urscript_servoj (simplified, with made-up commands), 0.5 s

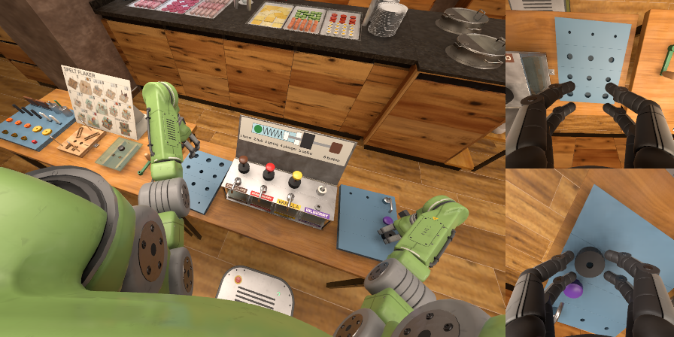R joints 35 -5 56 38 145 109 -11, 446 -452 54, 0 0 -100, -52 85 0, 44, tips 18 -30 147, 18 30 146, -18 30 146, -18 -30 146. L joints 28 -4 78 37 124 143 4, 487 414 230, 0 0 -100, 4 100 0, 44, tips 18 30 146, 18 -30 147, -18 -30 147, -18 30 147. Torso joints 783. Base. Camera 101 20 837, 52 16 -84, 28 -96 0
right: servoj([0.6109, -0.0855, 0.9832, 0.6637, 2.5334, 1.8986, -0.1975])
right: rq_move(165)
right: set_thumb([0.018, -0.030, 0.147])
right: set_index([0.018, 0.030, 0.146])
right: set_middle([-0.018, 0.030, 0.146])
right: set_ring([-0.018, -0.030, 0.146])
left: servoj([0.4931, -0.0701, 1.3601, 0.6377, 2.1660, 2.4897, 0.0621])
left: rq_move(166)
left: set_thumb([0.018, 0.030, 0.146])
left: set_index([0.018, -0.030, 0.147])
left: set_middle([-0.018, -0.030, 0.147])
left: set_ring([-0.018, 0.030, 0.147])
set_torso([0.783])
set_base([0.000, 0.000, 0.0000])

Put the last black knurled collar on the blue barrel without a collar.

right: servoj([0.6111, -0.0788, 0.9630, 0.6624, 2.5447, 1.8745, -0.1894])
right: rq_move(169)
right: set_thumb([0.018, -0.027, 0.147])
right: set_index([0.018, 0.028, 0.146])
right: set_middle([-0.018, 0.028, 0.146])
right: set_ring([-0.018, -0.027, 0.146])
left: set_ring([-0.018, 0.030, 0.146])
set_base([0.000, 0.000, 0.0001])
